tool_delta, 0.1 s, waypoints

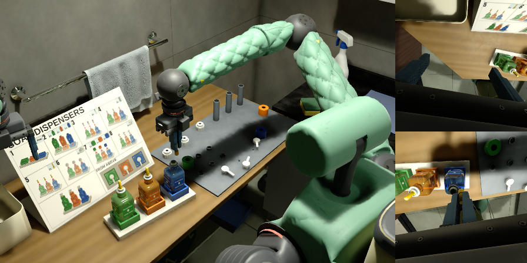R -70 756 962, 0 100 1, 65 -1 76, 6. L -456 639 741, 0 100 0, 80 0 61, 110. Camera 1776, 0 59 81, 100 1 0

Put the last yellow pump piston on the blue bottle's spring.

R497487493501499499498 L500500500500500500500
